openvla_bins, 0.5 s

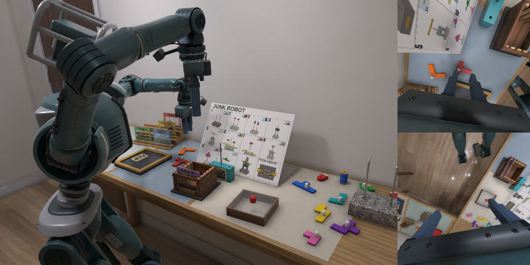R -9 -73 856, 6 93 35, -6 -35 94, 110. L -50 -14 1480, 7 93 36, -52 34 -78, 27. Base. Camera 682, -6 -93 -35

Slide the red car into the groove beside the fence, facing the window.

128 128 128 128 128 128 255 109 90 213 131 123 125 62 128 128 128
